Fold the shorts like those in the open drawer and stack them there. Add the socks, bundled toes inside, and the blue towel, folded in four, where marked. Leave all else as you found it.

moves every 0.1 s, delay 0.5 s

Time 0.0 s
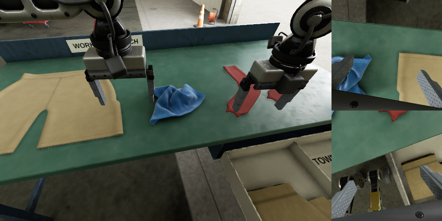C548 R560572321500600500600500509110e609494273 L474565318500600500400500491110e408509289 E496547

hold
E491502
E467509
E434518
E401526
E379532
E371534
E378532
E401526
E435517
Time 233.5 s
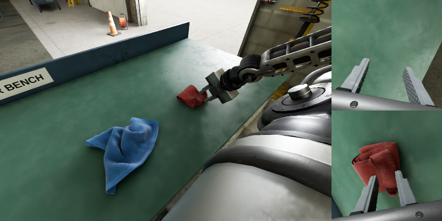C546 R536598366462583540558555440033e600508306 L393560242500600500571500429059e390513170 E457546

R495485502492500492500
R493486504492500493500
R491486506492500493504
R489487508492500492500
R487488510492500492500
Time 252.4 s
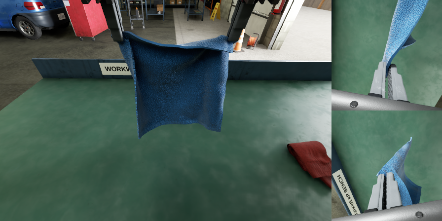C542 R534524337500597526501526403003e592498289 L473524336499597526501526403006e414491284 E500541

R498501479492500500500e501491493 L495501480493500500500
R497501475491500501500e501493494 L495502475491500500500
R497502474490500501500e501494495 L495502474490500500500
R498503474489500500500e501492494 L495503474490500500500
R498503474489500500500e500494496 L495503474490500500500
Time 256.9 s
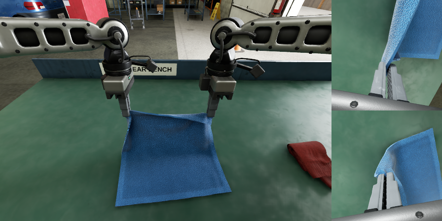C542 R532578333500599488501488401003e590514297 L468578332500599488501488401005e411516295 E500541

R500517517503500501500 L500517517503500500500
R500517517503500500500 L501516517503500500500
R500517518503500500500 L500516518503500500500
R500516518 L500516518503500500500
R500515518502500500500 L500516518
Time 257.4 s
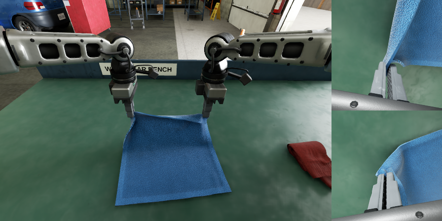C542 R532587342500600492501492400003e586519300 L468587342500600492501492400005e415521298 E500541

R500515518 L500516518502500500500
R500515518502500500500 L500516518
R500514516502500500500 L500513516502500500500
R500511514502500500500 L501511514502500500500
R500508510 L500508510502500500500
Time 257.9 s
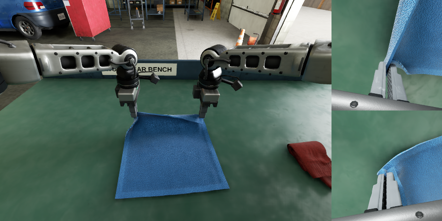C542 R532597352500600496501496400003e581526303 L468597351500600497501497400005e420527301 E500541

R500506507 L500505507
R500503504501500500500 L500503504
L501501501501500500500
L500500500
hold
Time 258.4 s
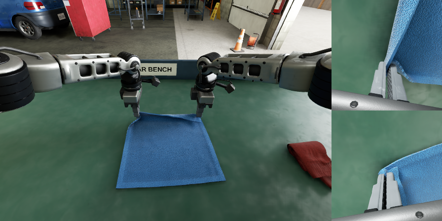C542 R531604361500600499501499400003e574532306 L468605360500600499501499400005e428533303 E500541

hold
hold
hold
hold
R500504500 L500504501
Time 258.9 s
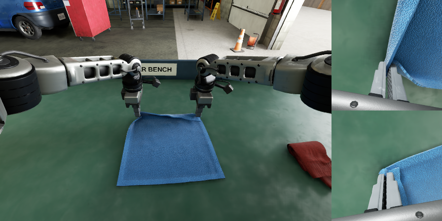C542 R531606363500600500501500400003e572533306 L468606362500600500501500400005e429534304 E500541

R500508502501500500528 L500508503501500500526
R500506507504499500500 L499505507503500500500
R500501512506499500519 L497500513507500500531
R500497515507500500500 L495497516508500500500
R500496516507500499504 L494496516507500500504
R500495514507500500500 L493495514507500500500
R500494512506500500500 L494494512506500500500
R500491509505500500500 L495491509505500500500
